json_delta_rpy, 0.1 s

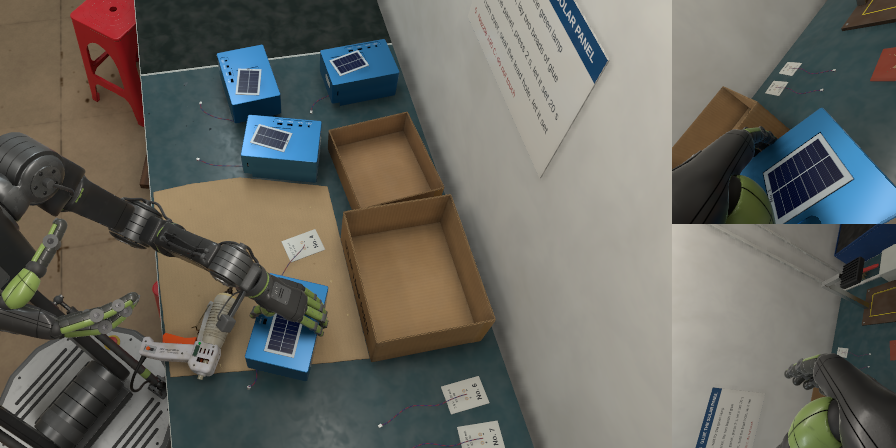R 366 117 1408, 19 98 10, 90 -13 -41, 96, tips 15 -12 123, 21 106 124, 4 106 126, -13 107 122, -28 102 103. L 462 350 847, -1 1 -100, -94 -34 0, 96, tips 16 24 116, 21 -119 116, 4 -118 118, -12 -118 115, -28 -110 98. Camera 756 -16 2083, -24 44 -87, 84 54 4

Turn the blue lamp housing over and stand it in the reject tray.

{"left": {"position": {"x": -3.4, "y": 6.6, "z": 8.6}, "rotation": {"roll": 0.0, "pitch": 0.0, "yaw": 0.7}, "thumb": {"thumb_x": -0.9, "thumb_y": 0.9, "thumb_z": -0.5}, "ring": {"ring_x": 0.5, "ring_y": 1.0, "ring_z": 0.4}}}
